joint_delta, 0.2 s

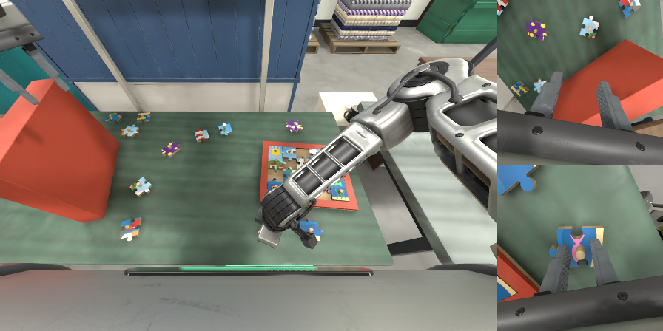R joints 82 13 -132 124 -124 61 -124, 219 -65 21, 0 -1 -100, -92 39 -1, 27. L joints 118 71 -101 96 -80 105 -100, 411 398 347, -1 0 -100, -82 57 1, 44. Torso joints 478. Base. Head 0 57. Camera 110 0 538, 55 0 -84, 0 -100 0

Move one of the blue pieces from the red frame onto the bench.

R505501503505504503501500 L499500501508501498508500
